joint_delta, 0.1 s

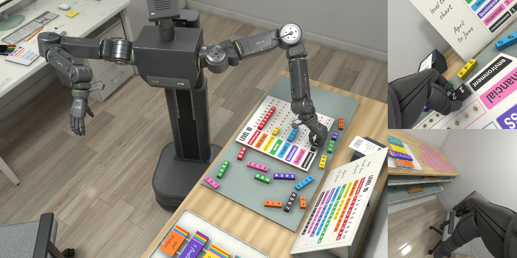R joints 144 76 -130 137 75 -71 63, 420 -259 1083, 0 0 -100, 100 0 0, 81, tips 13 -10 103, 18 89 104, 3 90 105, -11 90 102, -24 88 86. L joints 66 121 -107 108 39 -39 93, 204 660 865, 0 0 -100, -36 -93 0, 8, tips 13 -24 104, 13 -52 105, 5 -36 59, -8 -30 53, -17 -33 47. Torso joints 722. Base. Camera 1250 436 2099, -64 -19 -75, -21 97 -8

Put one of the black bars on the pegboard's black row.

R500499500500500500500500t500500500 L502500498501496498504492t500497499i500503499m500500500r500500500l500500500 B500500500
